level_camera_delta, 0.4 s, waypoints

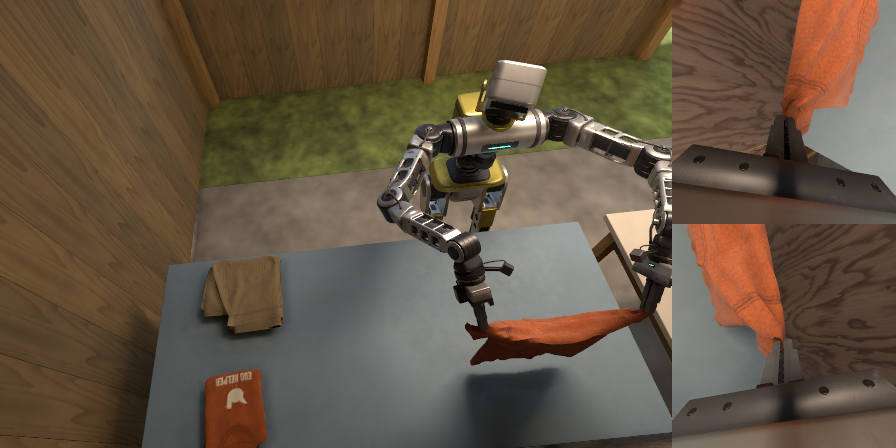R 300 987 295, 26 71 -66, 6 -69 -72, 3. L 706 986 329, -15 71 -69, -5 69 72, 4. Base. Camera 1426, -6 85 52, 100 6 0

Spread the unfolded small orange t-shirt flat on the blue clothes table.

R502520482500500500502 L502520482500500500503 B500500500
